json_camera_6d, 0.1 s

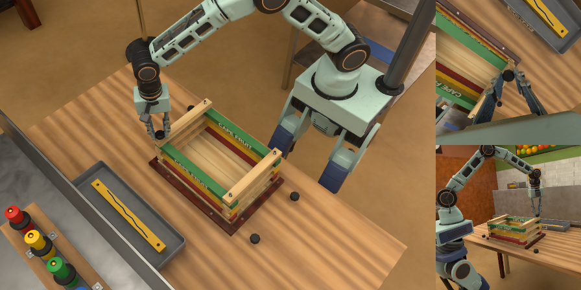R -181 -39 1223, 1 58 81, -99 13 -8, 28. Base. Camera 1154, -1 -58 -81
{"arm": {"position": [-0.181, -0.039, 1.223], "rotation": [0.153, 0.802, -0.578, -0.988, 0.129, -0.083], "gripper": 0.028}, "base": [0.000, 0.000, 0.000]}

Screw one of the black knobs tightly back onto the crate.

{"arm": {"position": [-0.181, -0.038, 1.225], "rotation": [-0.337, 0.767, -0.546, -0.941, -0.266, 0.209], "gripper": 0.000}, "base": [0.000, 0.000, 0.000]}
